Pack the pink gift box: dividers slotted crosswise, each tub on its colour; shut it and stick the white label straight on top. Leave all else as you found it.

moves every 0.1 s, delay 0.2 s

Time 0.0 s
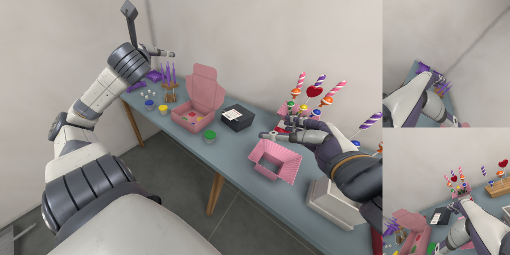C542 R554554312448538576583504555096t515488623i521606624m504606625r487607622l472604602e625565224 L469527387555518581582504443096t515512623i521394624m504394625r487393622l472396602e400573329 E542542

hold
R500499500 L500499500
R500495500e500495500 L500495500e500495500
R500489500e500489500 L500490500e500490500
R500483500e500483500 L500484500e500484500
R500479500e500480500 L500479500e500479500
R500475500e500475501 L500474500e500474501
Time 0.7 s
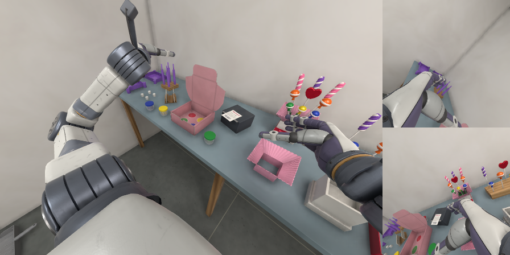C542 R554553312448537576583504555096t515488623i521606624m504606625r487607622l472604602e625565224 L469527387555518581582504443096t515512623i521394624m504394625r487393622l472396602e400573329 E542542

R500473500e500474501 L500473500e500473501
R500473500e500474501 L500474500e500474501
R500475500e500476500 L500475500e500475500
R500476500e500476500 L500475500e500475500
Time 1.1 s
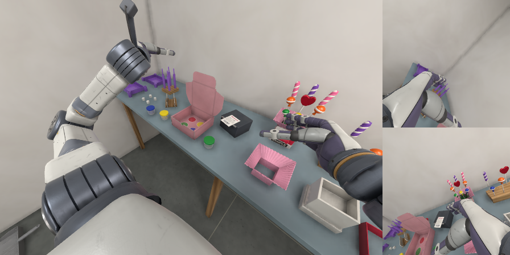C542 R554552312448537577583504555096t515488623i521606624m504606625r487607622l472604602e625565224 L469526387555518581582504443096t515512623i521394624m504394625r487393622l472396602e400572330 E542542

R500476500e500476500 L500475500e500475500
R500475500e500475500 L500475500e500475500
R500475500e500475500 L500475500e500475500
R500476500e500476500 L500476500e500477500
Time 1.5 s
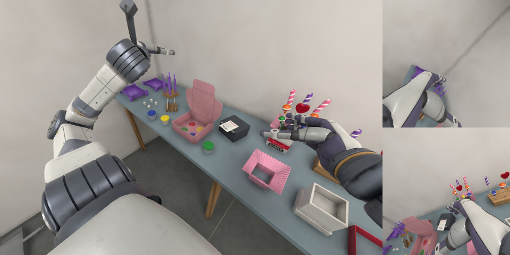C542 R554552312448538576583504555096t515488623i521606624m504606625r487607622l472604602e625565225 L469526387555518581582504443096t515512623i521394624m504394625r487393622l472396602e400572330 E542542

R500477500e500477500 L500476500e500477500
R500476500e500476500 L500475500e500476500
R500475500e500475500 L500475500e500475500
R500475500e500475500 L500475500e500475500
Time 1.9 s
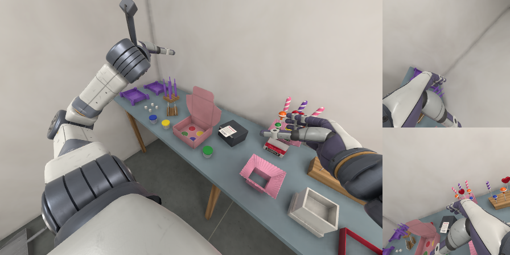C542 R554552312448538576583504555096t515488623i521606624m504606625r487607622l472604602e625565225 L469526387555518581582504443096t515512623i521394624m504394625r487393622l472396602e400572330 E542542

R500475500e500475500 L500476500e500476500
R500476500e500476500 L500476500e500476500
R500477500e500476500 L500477500e500477500
R500478500e500478500 L500478500e500478500
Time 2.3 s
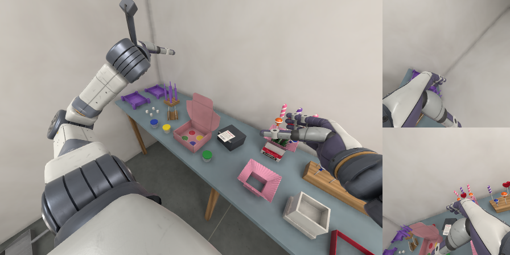C542 R554552312448538576583504555096t515488623i521606624m504606625r487607622l472604602e625565225 L469525387555518581582504443096t515512623i521394624m504394625r487393622l472396602e400572330 E542542

R500478500e500478500 L500478500e500478500
R500478500e500478500 L500478500e500478500
R500478500e500478500 L500478500e500478500
R500479500e500479500 L500479500e500479499
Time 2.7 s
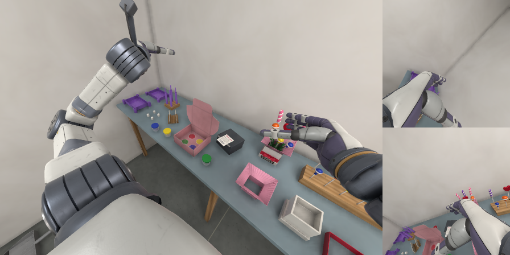C542 R554552312448538576583504555096t515488623i521606624m504606625r487607622l472604602e625565225 L469525387555518581582504443096t515512623i521394624m504394625r487393622l472396602e400572330 E542542

R500480500e500479499 L500480500e500480499
R500483500e500481498 L500483500e500483498
R500488500e500487499 L500489500e500488498
Re500492499 L500494500
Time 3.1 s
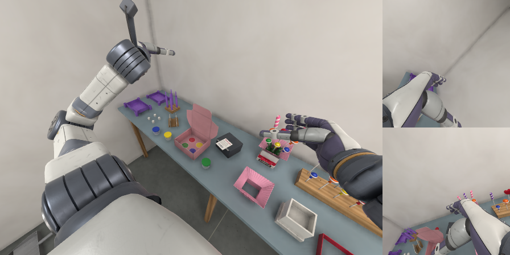C542 R554553312448538576583504555096t515488623i521606624m504606625r487607622l472604602e625565225 L469526387555518581582504443096t515512623i521394624m504394625r487393622l472396602e400572330 E542542

hold
L500499500
hold
hold
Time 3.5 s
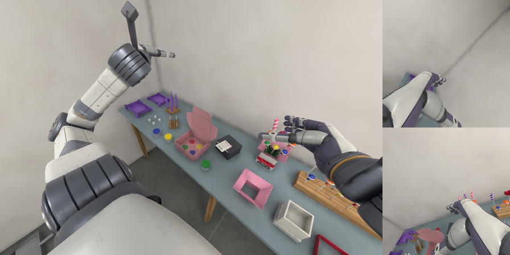C542 R554554312448537576583504555096t515488623i521606624m504606625r487607622l472604602e625565224 L469528387555518581582504443096t515512623i521394624m504394625r487393622l472396602e400573329 E542542

hold
Li499500500m500513500r500505501
Li496500500m500539491r500528499l501515506
Li495500500m501557468r501560478l505546502
Li495500500m502547453r502559452l507564478
Lm502524459r504536447l506548454
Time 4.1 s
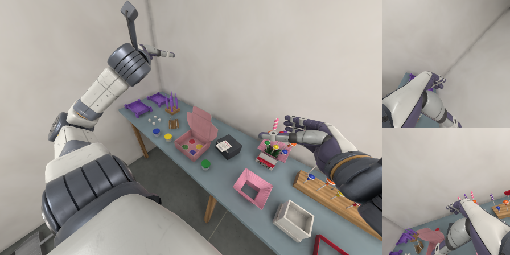C542 R554554312448538576583504555096t515488623i521606624m504606625r487607622l472604602e625565224 L469528387555518581582504443089t515512623i519395624m504420622r487411622l472404606e400573329 E542542

Lm501506478l503521458
Ll500500478
Lr500499497l500499493
Lr500500499l500499497
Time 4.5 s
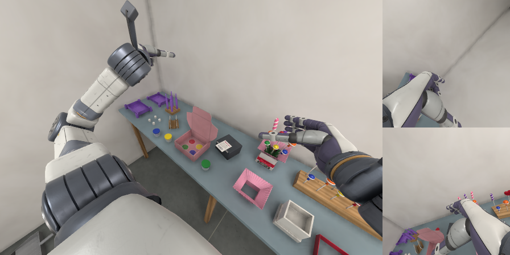C542 R554554312448537576583504555096t515488623i521606624m504606625r487607622l472604602e625565224 L469528387555518581582504443071t515512623i515395624m506456575r490460568l478462565e400573329 E542542

Ll501500498
hold
Rm500497500 Ll501500499
Ri498500500m500480498r500487501l500497502
Ri496500500m501453483r500460494l502476507
Ri495500500m502444459r502439468l506444494
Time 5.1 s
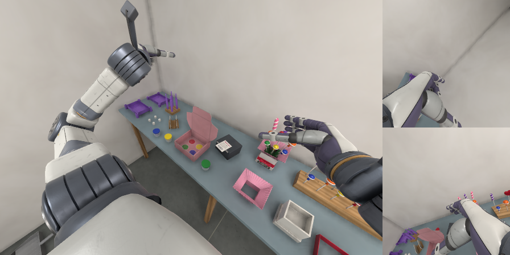C542 R554554312448537576583504555096t515488623i521606624m504605625r487606622l472604602e625565224 L469527387555518581582504443071t515512623i515395624m506456575r490460566l479461560e400573329 E542542

Rm502459454r503448451l507438465
Ri498500500m502483466r502474452l504460454
Rr501495473l502489463
Rm500500495r500500490l501501487
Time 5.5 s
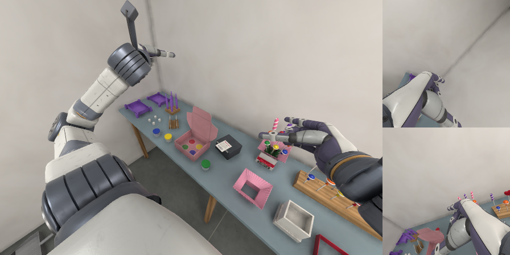C542 R554554312448537576583504555071t515488623i516604624m506545583r490541584l478541586e625565224 L469528387555518581582504443071t515512623i515395624m506456575r490460566l479461560e400573329 E542542

Rl500502496
Rr500500499l500501498
Rl500500498
hold
B500504500
B500512500
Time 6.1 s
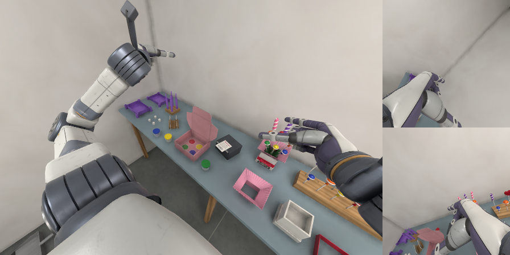C542 R554554312448537576583504555072t515488623i516605624m506544574r490540566l478539560e625565224 L469527387555518581582504443071t515512623i515395624m506456575r490460566l479461560e400573329 E542542

B500522499
B501532499
B501541499
B501549499
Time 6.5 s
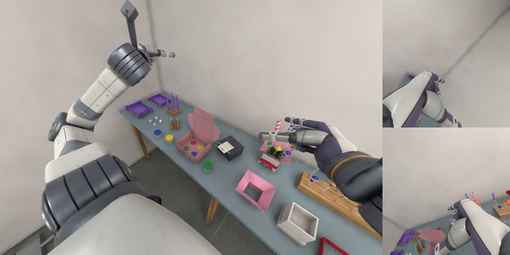C542 R554554312447537577583504555072t515488623i516605624m506544574r490540566l479539560e625565224 L469527387555518581582504443071t515512623i515395624m506456575r490460566l479461560e400573329 E542542

B501556498
B500561498
B500566498
B501570498
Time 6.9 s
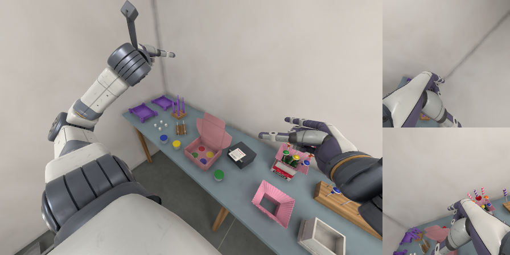C542 R554554312448537576583504555072t515488623i516605624m506544574r490540566l479539560e627565222 L469527387555518581582504443071t515512623i515395624m506456575r490460566l479461560e402573327 E542542

B501573498
B501573498
B500572498
B500570498
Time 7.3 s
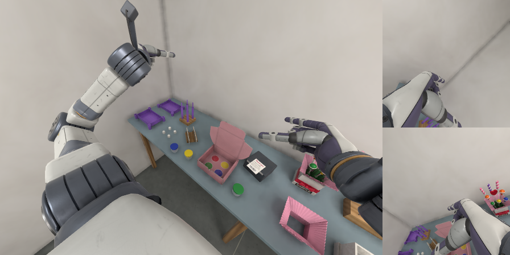C542 R554554312448538576583504555072t515488623i516605624m506544574r490540566l479539560e628565221 L469528387555518581582504443071t515512623i515395624m506456575r490460566l479461560e403573326 E542542

B500567499
B500563499
B500557499
B500550498
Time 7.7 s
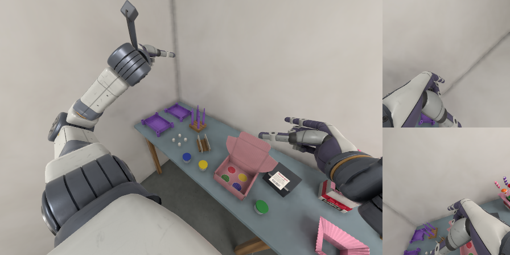C542 R554554312448538576583504555072t515488623i516605624m506544574r490540566l479539560e628565222 L469528387555518581582504443071t515512623i515395624m506456575r490460566l479461560e403573327 E542542

B500541499
B500533499
B500524499
B500514499
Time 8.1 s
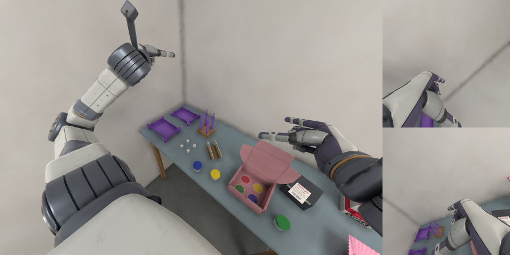C542 R554554312448538576583504555072t515488623i516605624m506544574r490540566l479539560e627565222 L469528387556518581582503443071t515512623i515395624m506456575r490460566l479461560e402573327 E542542

hold
hold
hold
hold
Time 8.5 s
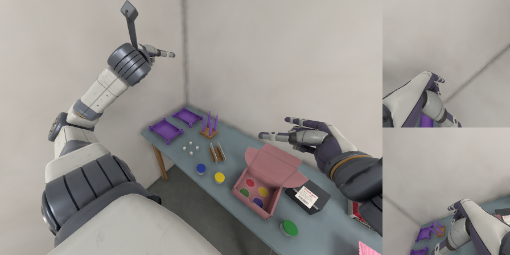C542 R554554312448538576583504555072t515488623i516605624m506544574r490540566l479539560e625565224 L469528387556518581582503443071t515512623i515395624m506456575r490460566l479461560e400573329 E542542

hold
hold
hold
hold
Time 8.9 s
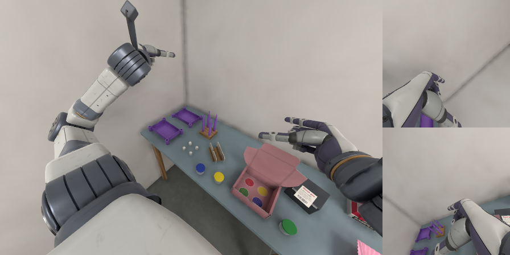C542 R554554312448538576583504555072t515488623i516605624m506544574r490540566l479539560e625565224 L469527387555518581582504443071t515512623i515395624m506456575r490460566l479461560e400573329 E542542

hold
hold
hold
hold
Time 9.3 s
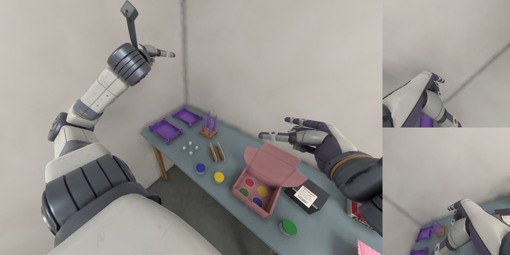C542 R554554312448537576583504555072t515488623i516605624m506544574r490540566l479539560e625565224 L469527387555518581582504443071t515512623i515395624m506456575r490460566l479461560e400573329 E542542

hold
hold
hold
hold
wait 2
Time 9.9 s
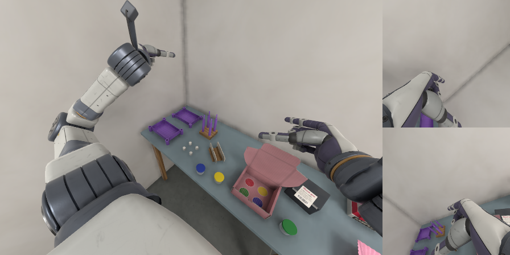C542 R554554312448537576583504555072t515488623i516605624m506544574r490540566l479539560e625565224 L469527387555518581582504443071t515512623i515395624m506456575r490460566l479461560e400573329 E542542

E493502
E471508
E438517
E404527
E382533
E376535
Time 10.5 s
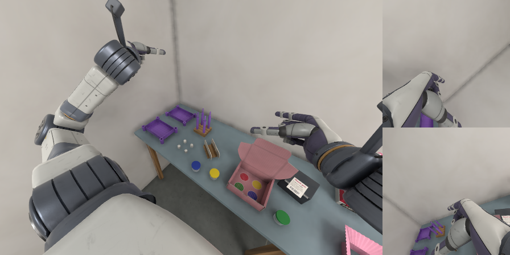C544 R546553317441537571578504563072t515488623i516605624m506544574r490540566l479539560e625564236 L455527384548518586587504451071t515512623i515395624m506456575r490460566l479461560e391572320 E537544

E389531
E420523
hold
hold
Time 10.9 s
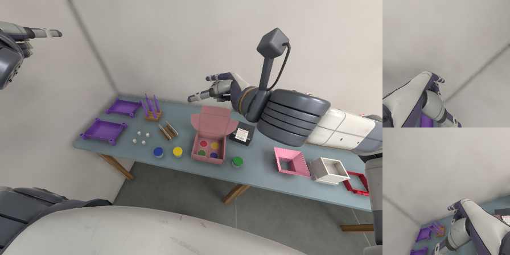C551 R501551331414537535540504592072t515488623i516605624m506544574r490540566l479539560e608562296 L389525347502518598600504497071t515512623i515395624m506456575r490460566l479461560e363570260 E509551

hold
hold
hold
hold
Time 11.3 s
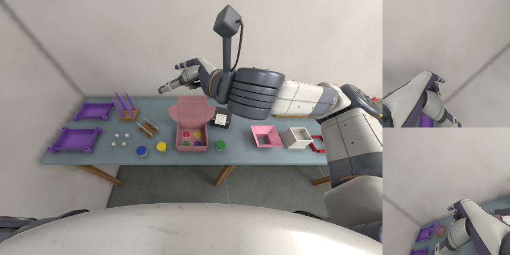C554 R485550330410537521525504597072t515488623i516605624m506544574r490540566l479539560e597561313 L373524329486518597599504513071t515512623i515395624m506456575r490460566l479461560e360569239 E500554

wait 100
B500500499
B500500491
B500500474
B500500455
B500500443
B500500440
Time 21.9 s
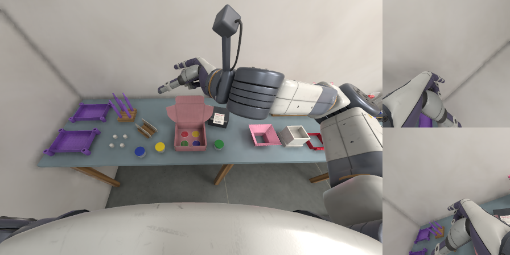C554 R485550330410538521524504597072t515488623i516605624m506544574r490540566l479539560e598561313 L372524328486518597599503513071t515512623i515395624m506456575r490460566l479461560e361569239 E500554

B500500446
B500500460
B500500480
hold
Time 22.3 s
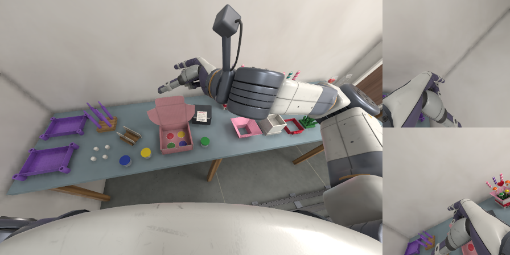C554 R485550330410537521525504597072t515488623i516605624m506544574r490540566l479539560e597561313 L372524328486518597599504513071t515512623i515395624m506456575r490460566l479461560e360569239 E500554

hold
hold
hold
hold
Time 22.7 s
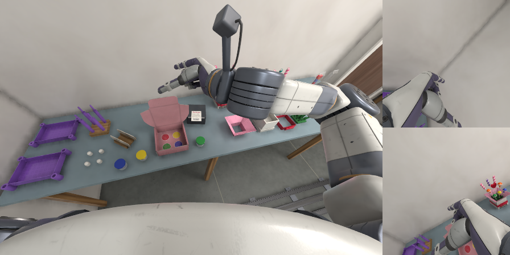C554 R485550330410537521524504597072t515488623i516605624m506544574r490540566l479539560e597561313 L372524328486518597599504513071t515512623i515395624m506456575r490460566l479461560e360569239 E500554

hold
hold
hold
hold
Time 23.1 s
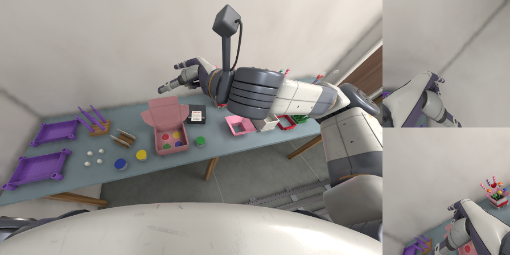C554 R485550330410537521524504597072t515488623i516605624m506544574r490540566l479539560e597561313 L372524328486518597599504513071t515512623i515395624m506456575r490460566l479461560e360569239 E500554

R499501499498499501500
R499504497496498501500
R497506495493497502500
R496508493491496503500
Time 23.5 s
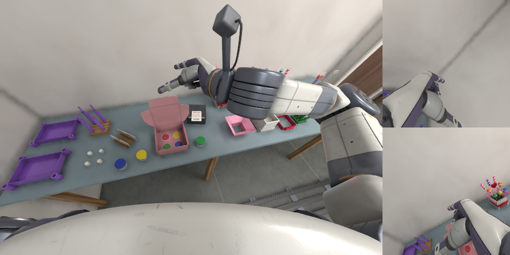C554 R485550330410537521524505597072t515488623i516605624m506544574r490540566l479539560e597561313 L372524328486518597599504513071t515512623i515395624m506456575r490460566l479461560e360569239 E500554

R495510491488494505500
R495511489484493507500
R494511486481492508500
R494510483479491510500
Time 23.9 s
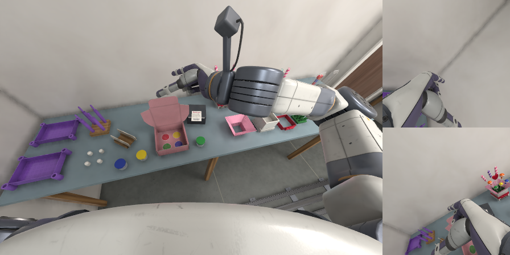C554 R483553327407536512519516597072t515488623i516605624m506544574r490540566l479539560e598564312 L372524328486518597599504513071t515512623i515395624m506456575r490460566l479461560e360569239 E500554

R493509480476491511500
R494505478473490513500
R495501476471490515500
R497497476469490517500
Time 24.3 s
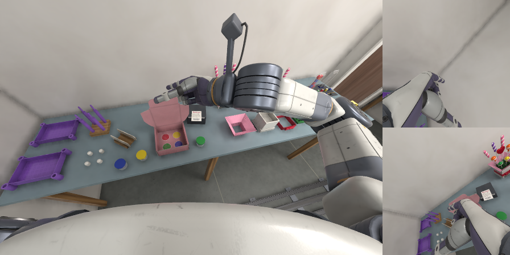C554 R481557320403525493505544590072t515488623i516605624m506544574r490540566l479539560e600570310 L372524328486518597599504513071t515512623i515395624m506456575r490460566l479461560e360569239 E500554

R500491477466490519500
R503485480464491521500
R506478484462492523500
R510473489460493525500
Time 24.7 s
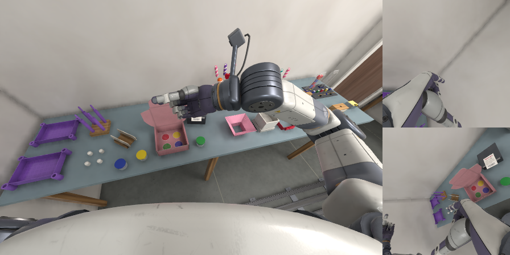C554 R480555311403497476482574564072t515488623i516605624m506544574r490540566l479539560e602579305 L372524328486518597599504513071t515512623i515395624m506456575r490460566l479461560e360569239 E500554

R516469496458493527500e508527477
R522467505456495528500e509526475
R528467515455496529500e509524474
R533469524455498529500e507524472
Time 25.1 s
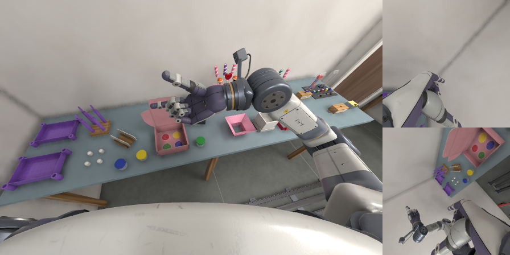C554 R484543306413455480451586518072t515488623i516605624m506544574r490540566l479539560e604589298 L372524328486518597599504513071t515512623i515395624m506456575r490460566l479461560e360569239 E500554

R539473534453499530500e508523470
R544480541452501530500e507522469
R549490548452502530500e507521469
R552500552452503529500e507519468
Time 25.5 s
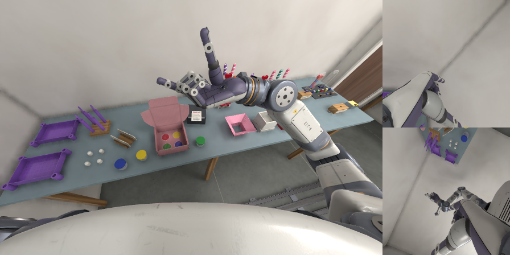C554 R496530316437424515424558470072t515488623i516605624m506544574r490540566l479539560e608597288 L372524328486518597599504513071t515512623i515395624m506456575r490460566l479461560e360569239 E500554

R554511555452503529500e506517468
R555522554452504528500
R554533550453505527500
R553542545454505526500
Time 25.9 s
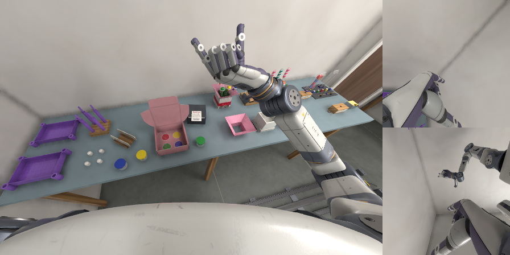C554 R517529337466432565411500454072t515488623i516605624m506544574r490540566l479539560e612604276 L372524328486518597599504513071t515512623i515395624m506456575r490460566l479461560e360569239 E500554

R550549539455505524500
R547555532456504523500e507505470
R542558524458504522500
R537562516460504521500
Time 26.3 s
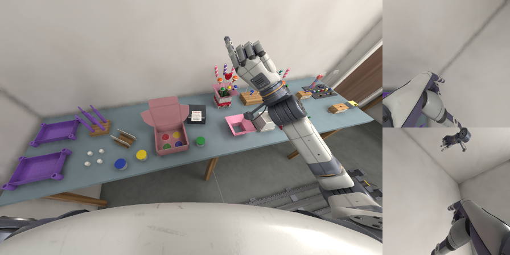C554 R538545356487476596418448476072t515488623i516605624m506544574r490540566l479539560e615607264 L372524328486518597599504513071t515512623i515395624m506456575r490460566l479461560e360569239 E500554

R532560508462504519500e504503474
R528557502464503518500e504502476
R523553496467502517500e503501478
R519549492470502515500e504499480
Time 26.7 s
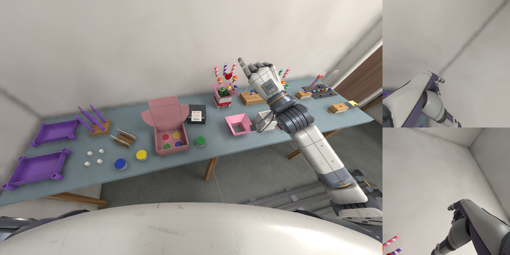C554 R553570364492526596436425515072t515488623i516605624m506544574r490540566l479539560e617608253 L372524328486518597599504513071t515512623i515395624m506456575r490460566l479461560e360569239 E500554

R515545489472502514500e504498481
R512539487475501512500e504497484
R509532487479501510500e503497486
R507527487482501509500e503498488
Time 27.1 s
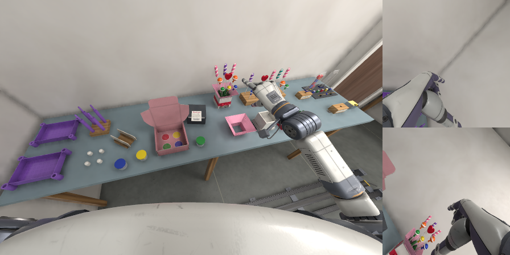C554 R560590360485560578452426547072t515488623i516605624m506544574r490540566l479539560e619608245 L372524328486518597599504513071t515512623i515395624m506456575r490460566l479461560e360569239 E500554

R506522488485501508500e502498490
R504517489487500506500e502498492
R503512492490500504500e501498495
R501508495494500503500e501498497
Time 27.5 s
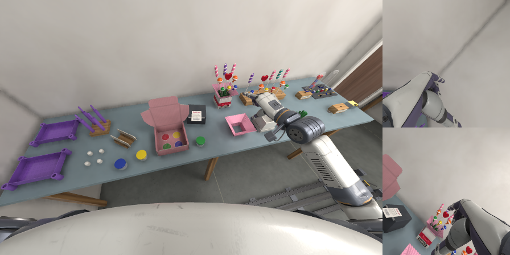C554 R563602355477575562462435566072t515488623i516605624m506544574r490540566l479539560e620607240 L372524328486518597599504513071t515512623i515395624m506456575r490460566l479461560e360569239 E500554

R501504497e501499498
Re501500499
hold
hold
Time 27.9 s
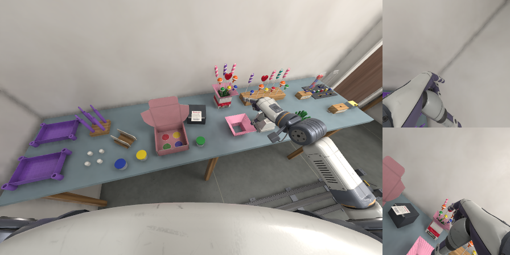C554 R564606352473580554465440572072t515488623i516605624m506544574r490540566l479539560e620606239 L372524328486518597599504513071t515512623i515395624m506456575r490460566l479461560e360569239 E500554

hold
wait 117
L502502499499503500500t500489502i500517502
L505505497497506500500
L509512496494511500500t500488501i500515501
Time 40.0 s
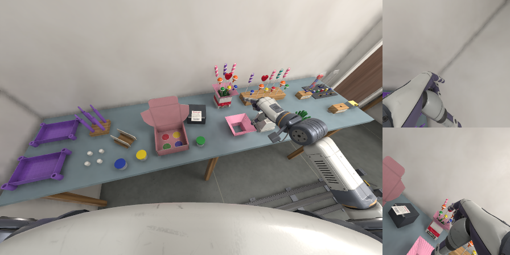C554 R564606352473580554465439571072t515488623i516605624m506544574r490540566l479539560e620606239 L372524328486518597599504513071t515512623i515395624m506456575r490460566l479461560e360569239 E500554

L512520496491516500500t500490500i500510500
L514531498488521500500t500491500i500510500
L516539500486524501500t500490500i500511500
L517547503486525502500t500490500i500511500e520541484
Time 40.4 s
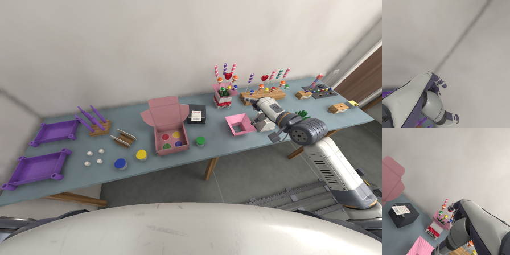C554 R564606352473580554465439571072t515488623i516605624m506544574r490540566l479539560e620606239 L377529327502526596600504497046t515497625i515415626m506456575r490460566l479461560e362576238 E500554

L517552506486526503500t500491500i500512500
L516555508486526504500t500492500i500506500
L516557510486526506500t500491500i500507500
L515559512487525507500t500490500
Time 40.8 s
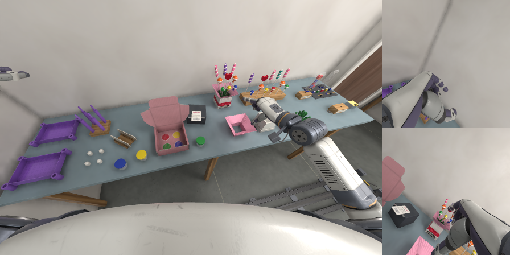C554 R564606352473580554465439571072t515488623i516605624m506544574r490540566l479539560e620606238 L384548328531544584593503464028t515486625i515429626m506456574r490460566l479461560e369593233 E500554

L514561514488526508500t500497499i500506499e509509482
L513562515489526509500t501486497i502515496m500500498r500499498l500500498e504502485
L512561516489525510500t500496499i500504499m500500499r500499500l500500499
L512562517490525511500t500487497i501509497m500500498r500500498l500500499
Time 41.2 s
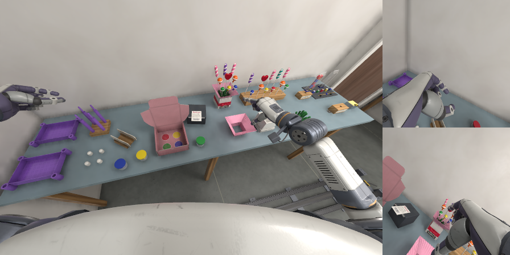C554 R564606352473580554465439571072t515488623i516605624m506544574r490540566l479539560e620606238 L391571332551560561575502434016t515477625i515435625m506456574r490460566l479461560e375600226 E500554

L512562519491526512500t499502501i498492502m500500501r500500501l500500501
L511562520492526512500
L510561520493525513500i499492502
L509560521495525514500t500502501
